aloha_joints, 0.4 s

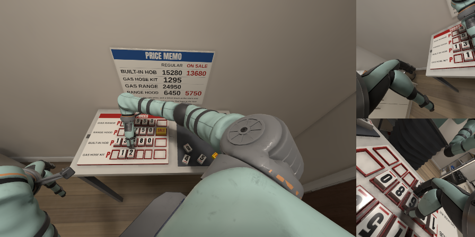R joints 51 30 -42 56 127 -118 -71, 470 -182 31, 0 0 -100, -70 71 0, 36, tips 13 15 105, 18 63 105, 4 64 105. L joints 26 -7 -21 131 57 -164 92, 397 82 218, 0 0 -100, -100 0 0, 81, tips 13 10 103, 18 -89 104, 3 -90 105. Torso joints 306. Base. Head -47 47. Camera 81 -59 632, 42 -50 -76, -73 -69 5
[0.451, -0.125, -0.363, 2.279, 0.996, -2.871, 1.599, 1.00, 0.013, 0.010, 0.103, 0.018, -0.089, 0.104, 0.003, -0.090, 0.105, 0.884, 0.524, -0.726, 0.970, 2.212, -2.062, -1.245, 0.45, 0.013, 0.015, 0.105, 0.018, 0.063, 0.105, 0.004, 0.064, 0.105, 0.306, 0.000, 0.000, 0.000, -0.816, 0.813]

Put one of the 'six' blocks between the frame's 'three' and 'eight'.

[0.452, -0.125, -0.363, 2.278, 0.997, -2.870, 1.599, 1.00, 0.013, 0.010, 0.103, 0.018, -0.089, 0.104, 0.003, -0.090, 0.105, 0.882, 0.520, -0.725, 0.961, 2.203, -2.058, -1.255, 0.48, 0.013, 0.014, 0.105, 0.018, 0.064, 0.105, 0.004, 0.065, 0.105, 0.306, 0.000, 0.000, 0.000, -0.816, 0.813]
